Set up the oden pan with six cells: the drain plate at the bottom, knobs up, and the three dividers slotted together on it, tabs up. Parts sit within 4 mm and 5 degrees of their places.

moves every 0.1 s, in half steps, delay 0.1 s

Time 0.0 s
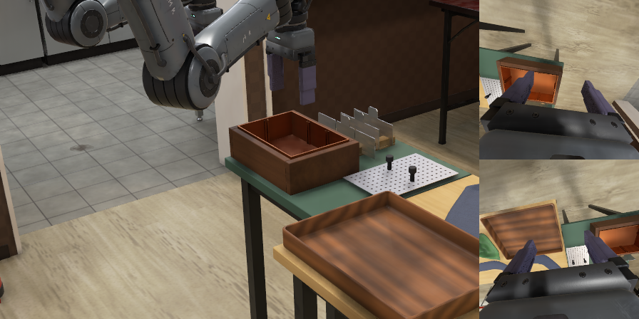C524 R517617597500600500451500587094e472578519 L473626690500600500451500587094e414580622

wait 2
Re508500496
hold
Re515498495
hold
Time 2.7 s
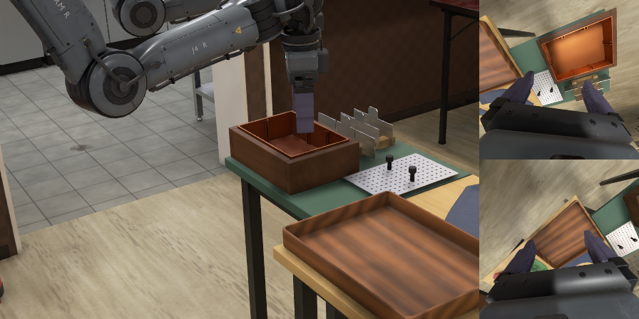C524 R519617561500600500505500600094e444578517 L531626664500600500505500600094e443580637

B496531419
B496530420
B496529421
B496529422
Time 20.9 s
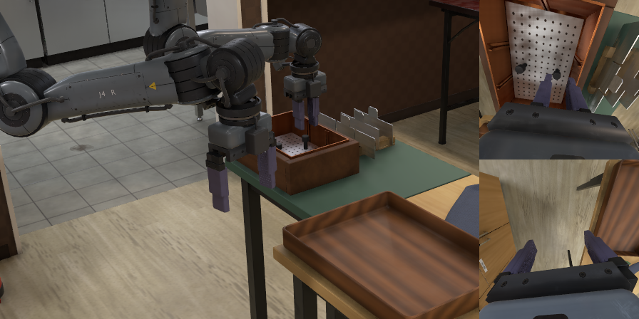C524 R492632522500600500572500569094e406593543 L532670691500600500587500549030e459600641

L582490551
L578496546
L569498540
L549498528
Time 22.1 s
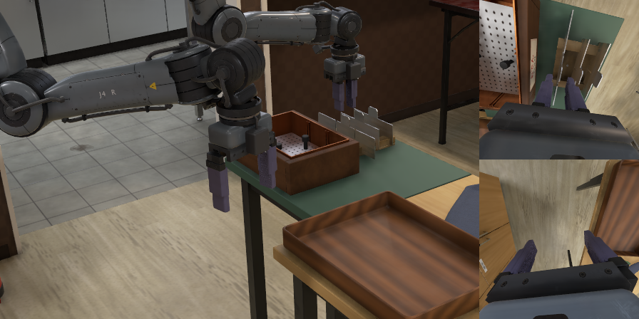C524 R492632523500600500572500569094e406593543 L557667707500600500587500549027e483596658

L501536503
L503542504
L501538503
L499526502
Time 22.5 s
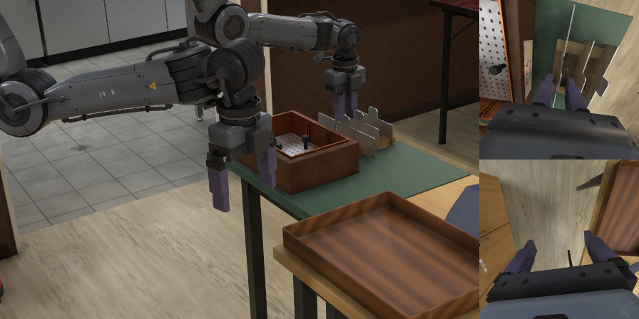C524 R492632523500600500572500569094e406593543 L557676707500600500587500549027e484595661

L499514502
L502504501
hold
L501500498500500500473
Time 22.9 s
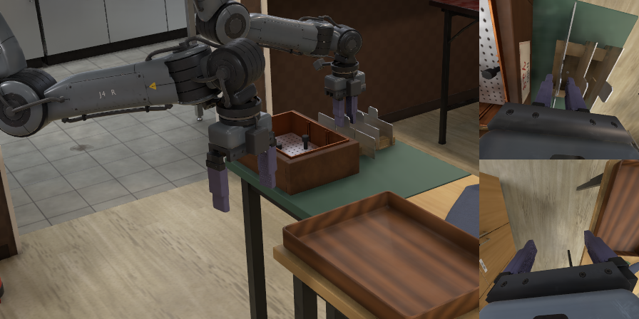C524 R492632523500600500572500569094e406593543 L558678708500600500587500549027e485595662

hold
hold
hold
hold
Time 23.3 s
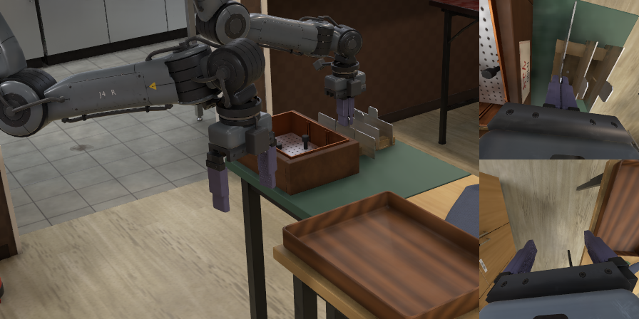C524 R492632523500600500572500569094e406593543 L558678707500600500587500549002e485595662

hold
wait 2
Le505500489
Le510502480
Le512502479
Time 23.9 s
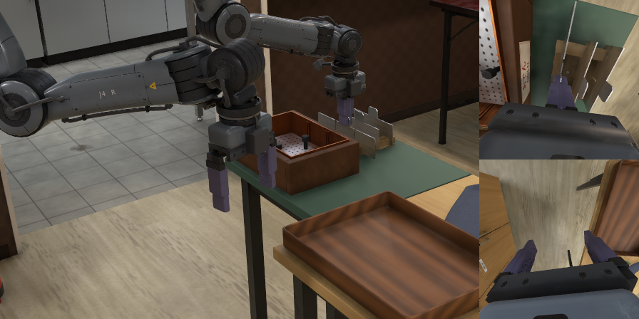C524 R492632523500600500572500569094e406593543 L557678708500600500587500549001e485595661

Le514500480
Le518498482
Le519498483
Le523496485
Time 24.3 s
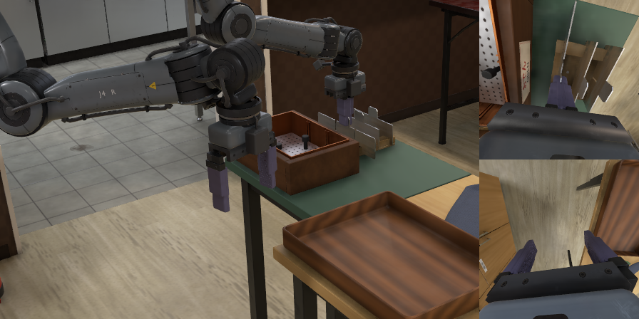C524 R492632523500600500572500569094e406593543 L557678707500600500587500549001e488595656

L502498501e522494486
L500488500e511498492
L500470500e495504496
L499446502
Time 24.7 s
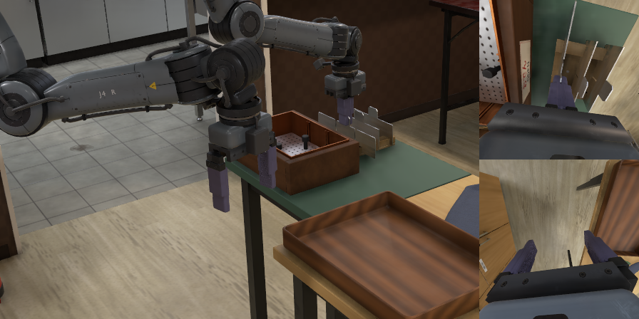C524 R492632523500600500572500569094e406593543 L557677707500600500587500549001e492594653

L497424501
L485416490
L465422476
L439452461
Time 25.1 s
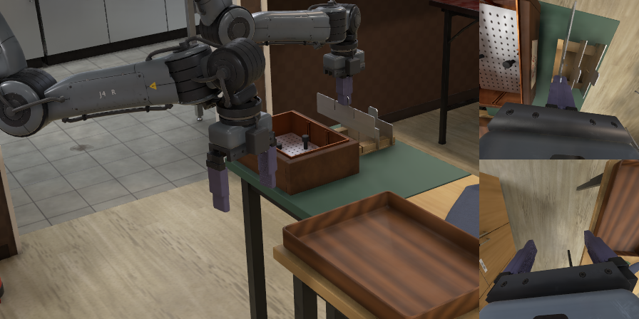C524 R492632523500600500572500569094e406593543 L557664707500600500587499549001e485596653

L418482449
L409498445
L409502445
L416502448
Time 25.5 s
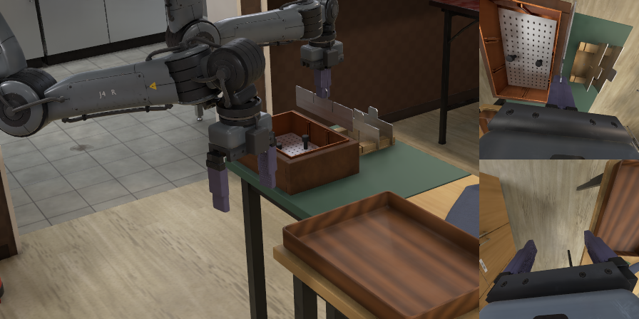C524 R492632523500600500572500569094e406593543 L542655698501600500587499549001e466600647

L425502453
L444500464e443494479
L466500479e467494491
L484500492e485496495
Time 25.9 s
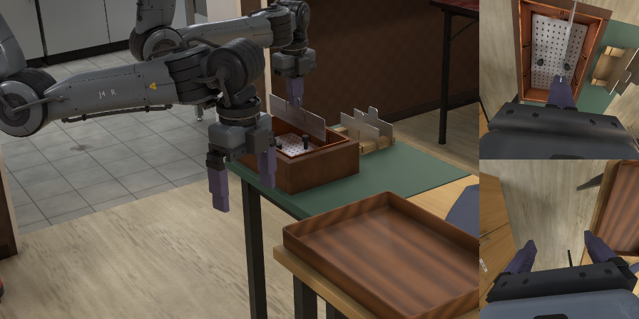C524 R492632522500600500572500569094e406593543 L523655686501600500587499549001e449599639

Le496500498
hold
hold
L500508500
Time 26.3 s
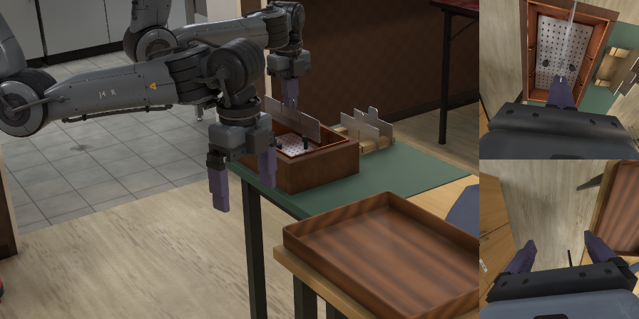C524 R492632523500600500572500569094e406593543 L521655685500600500587500549001e447599638

L501518498
L501522498
L500526500
L500534500
